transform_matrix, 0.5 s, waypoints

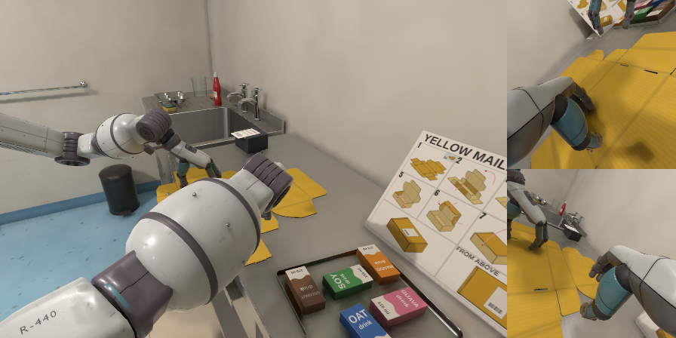R 873 -182 100, 21 28 -94, 59 72 35, 63, tips 22 16 153, 30 100 155, 6 100 154. L 743 86 27, 0 2 -100, -94 35 0, 58, tips 22 -19 153, 30 -97 155, 6 -97 154. Base. Camera 579 -737 523, 36 81 -46, 91 -41 -2
right matrix: -0.777 0.592 0.214 0.873 0.630 0.725 0.280 -0.182 0.011 0.352 -0.936 0.100; gripper: 0.063; thumb: 0.022 0.016 0.153; index: 0.030 0.100 0.155; middle: 0.006 0.100 0.154
left matrix: -0.351 -0.936 0.005 0.743 -0.936 0.351 0.016 0.086 -0.017 0.001 -1.000 0.027; gripper: 0.058; thumb: 0.022 -0.019 0.153; index: 0.030 -0.097 0.155; middle: 0.006 -0.097 0.154
base: 0.000 0.000 0.000

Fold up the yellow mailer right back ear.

right matrix: -0.843 0.482 0.237 0.888 0.537 0.761 0.364 -0.175 -0.004 0.434 -0.901 0.103; gripper: 0.061; thumb: 0.022 0.017 0.153; index: 0.030 0.099 0.155; middle: 0.006 0.099 0.154
left matrix: -0.350 -0.937 0.002 0.743 -0.937 0.350 0.012 0.086 -0.012 0.003 -1.000 0.010; gripper: 0.037; thumb: 0.022 -0.029 0.152; index: 0.030 -0.088 0.153; middle: 0.006 -0.092 0.153
